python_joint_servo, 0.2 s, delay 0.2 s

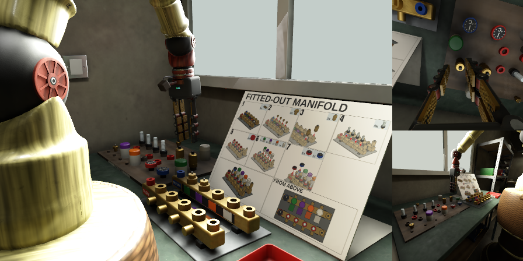R joints -51 24 18 95 -3 39 24, 418 463 981, 6 2 -100, -48 88 -1, 34. Torso joints 263. Base. Camera 104 -442 1215, 34 91 -22, 93 -36 -3
arm.servo_j([-0.888, 0.419, 0.313, 1.664, -0.051, 0.686, 0.424])
arm.gripper.move(0.034)
torso.move(0.263)
base.move(0.000, 0.000, 0.000)

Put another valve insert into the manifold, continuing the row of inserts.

arm.servo_j([-0.970, 0.642, 0.244, 1.376, -0.054, 0.769, 0.354])
